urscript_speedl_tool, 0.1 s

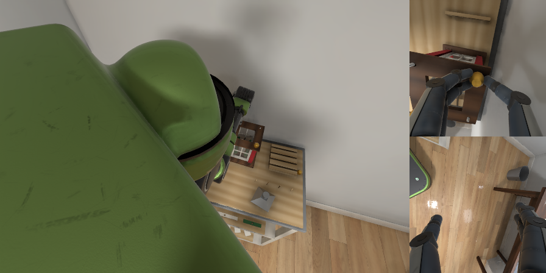R 405 887 -250, 43 90 2, 90 -43 3, 126, tips 0 -75 146, 12 74 147, -12 74 147. L 183 790 671, -1 100 -4, 24 4 97, 17, tips 0 18 145, 12 -17 146, -12 -16 146. Base. Head 68 55. Camera 998, 0 82 58, 100 0 0

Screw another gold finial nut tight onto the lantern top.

speedl(in_tool([0.000, 0.000, 0.000, 0.00, 0.00, 0.00]), a=5) # right
rq_move(0) # right
set_thumb([0.000, 0.000, 0.000]) # right
set_index([0.000, 0.000, 0.000]) # right
set_middle([0.000, 0.000, 0.000]) # right
speedl(in_tool([-0.006, 0.007, 0.000, 0.00, 0.00, 0.00]), a=5) # left
rq_move(250) # left
set_thumb([0.000, 0.000, 0.000]) # left
set_index([0.000, 0.000, 0.000]) # left
set_middle([0.000, 0.000, 0.000]) # left
set_base([0.000, 0.000, 0.00])
set_head([0.00, 0.00])
